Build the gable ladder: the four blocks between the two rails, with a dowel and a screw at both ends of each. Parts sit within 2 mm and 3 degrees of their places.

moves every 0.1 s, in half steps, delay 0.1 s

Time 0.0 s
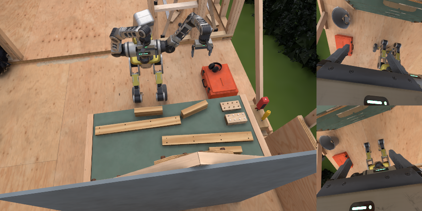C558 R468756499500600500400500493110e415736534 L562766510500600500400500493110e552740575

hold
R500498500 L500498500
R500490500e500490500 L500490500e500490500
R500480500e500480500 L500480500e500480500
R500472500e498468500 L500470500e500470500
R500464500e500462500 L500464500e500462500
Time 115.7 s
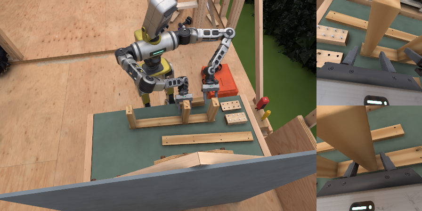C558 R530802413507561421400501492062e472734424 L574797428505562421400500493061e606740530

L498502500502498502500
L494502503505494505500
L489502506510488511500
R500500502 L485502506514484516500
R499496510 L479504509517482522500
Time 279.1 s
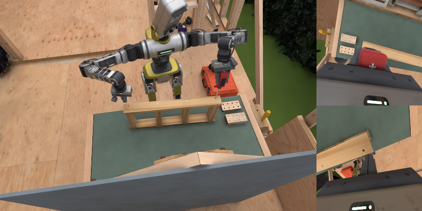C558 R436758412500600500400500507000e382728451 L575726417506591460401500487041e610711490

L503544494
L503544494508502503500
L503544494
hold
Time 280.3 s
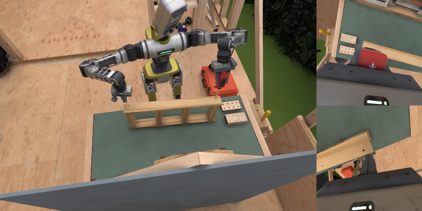C558 R436758412500600500400500507000e382728451 L575727418506591460401501487041e610711490

hold
L501544494
hold
hold
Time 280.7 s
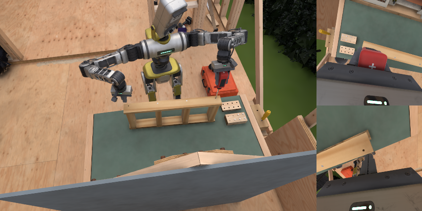C558 R436758412500600500400500507000e382728451 L575728418506591460401501487041e610711490

L503544494
hold
L501544494
hold
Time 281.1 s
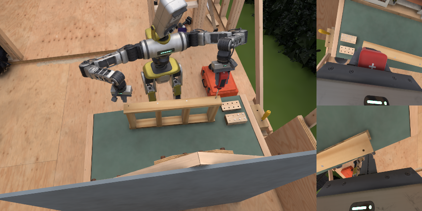C558 R436758412500600500400500507000e382728451 L575728417506591460401500486041e610712490

L501544494
hold
hold
L501544494
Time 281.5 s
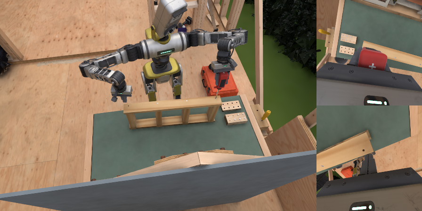C558 R436758412500600500400500507000e382728451 L575729418506591460401501486041e610712490

Le506512501
L501544494
hold
L501544494
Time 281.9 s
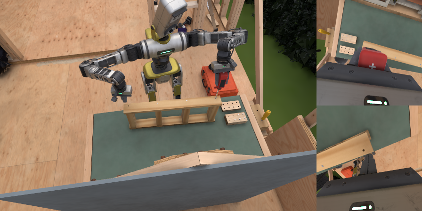C558 R436758412500600500400500507000e382728451 L575729418506591460401501486041e610711491

hold
L501544494
hold
L501544494
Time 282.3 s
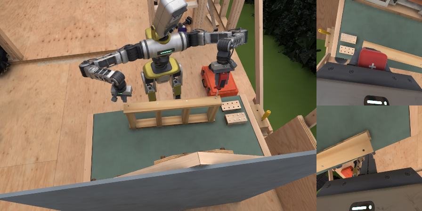C558 R436758412500600500400500507000e382728451 L575729417506591460401501486041e610712490

hold
L501544494
L501544494
L501544494
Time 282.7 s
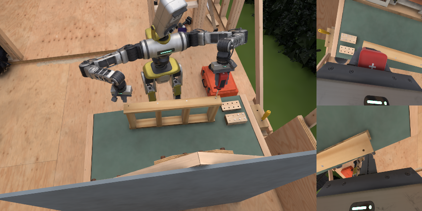C558 R436758412500600500400500507000e382728451 L575730417506591460401501486041e610712491

L501544494
L501544494
L501544494
L501544494
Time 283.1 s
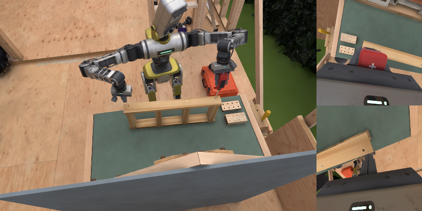C558 R436758412500600500400500507000e382728451 L575730417506591460401501486041e611712491

L501544494
L501544494
L501546494
hold
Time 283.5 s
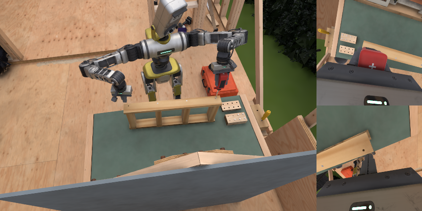C558 R436758412500600500400500507000e382728451 L575730417506591460401501486041e611712491

hold
L501546494
hold
L501546494
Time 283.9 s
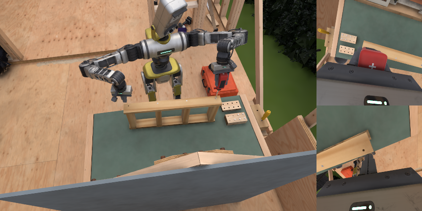C558 R436758412500600500400500507000e382728451 L575731417507591460401501486041e611712491

L501546494
hold
hold
hold
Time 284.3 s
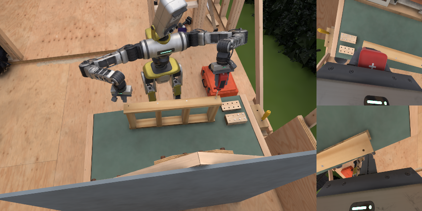C558 R436758412500600500400500507000e382728451 L575731418506591460401501486041e611712491

hold
L501544494
hold
hold
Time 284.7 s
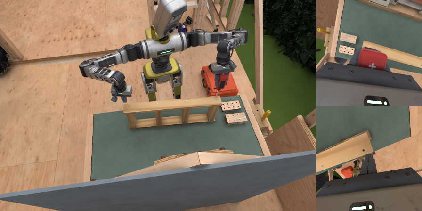C558 R436758412500600500400500507000e382728451 L575731418506591460401501486041e611712491

hold
hold
hold
hold
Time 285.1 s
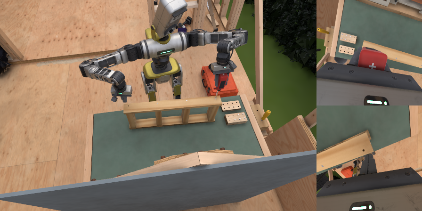C558 R436758412500600500400500507000e382728451 L575731417506592460401501485041e611713491

hold
hold
hold
hold
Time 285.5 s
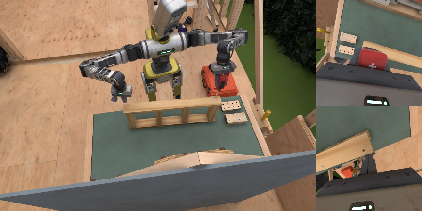C558 R436758412500600500400500507000e382728451 L575732417506592460401500485041e611713491

hold
L501526494
L501510494
L501486496
L504462497
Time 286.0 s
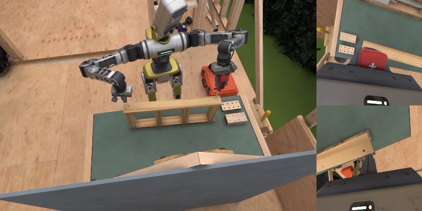C558 R436758411500600500400500507000e382728451 L575732417505593462401500487041e610712490

L518458496
L537474489
L566492479e505500509
L589498471e507504509
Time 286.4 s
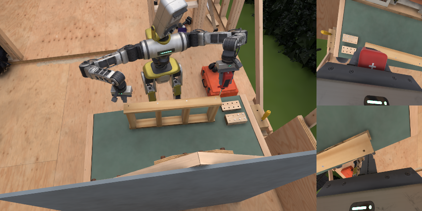C558 R436758411500600500400500507000e382728451 L580725415504593463401500488041e609710489

L602498467e505506503
L604500467
L600506468
L591518469
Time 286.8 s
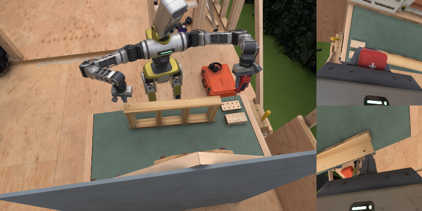C558 R436758411500600500400500507000e382728451 L602725408504593463401499488041e610711489

L567542476
L542570486
L522592495
L506604499e528546526
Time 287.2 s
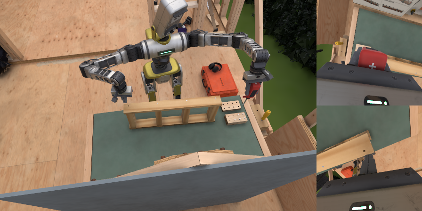C558 R436758411500600500400500507000e382728451 L615739403505593463401500488041e613719489

L498610500e524542529
L498610500
L498602500
L498590500
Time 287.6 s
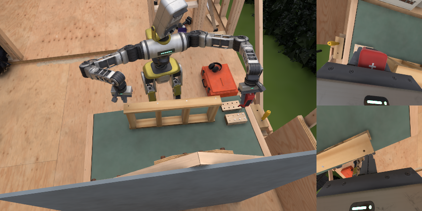C558 R436758411500600500400500507000e382729451 L615760403505593463401500488041e616726493

L498564502
L500540502
L500516502
hold
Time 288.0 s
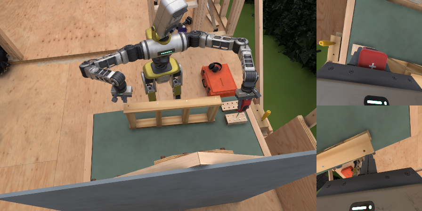C558 R436758411500600500400500507000e382729451 L615773403505593463401500488041e618732495

hold
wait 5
L500508500
L500518500
L500524500
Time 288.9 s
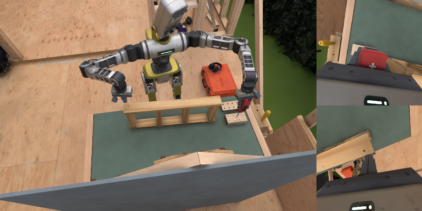C558 R436758411500600500400500507000e382729451 L615773403505593463401500488041e618733495

L500524500
L500522502
L500516502
L500512502
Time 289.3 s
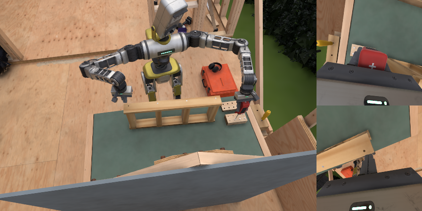C558 R436758411500600500400500507000e382729451 L615779403505593463401500488041e618735496

L500508500
L500502500
L500494500
L500486500
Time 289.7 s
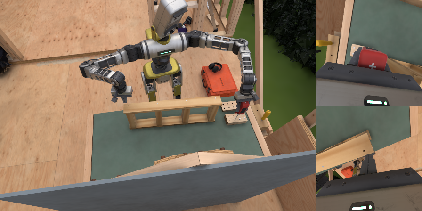C558 R436758411500600500400500507000e382729451 L615779404505593463401500488041e618735495

L500472500e498482498
L498454500
L498440500
L498446500
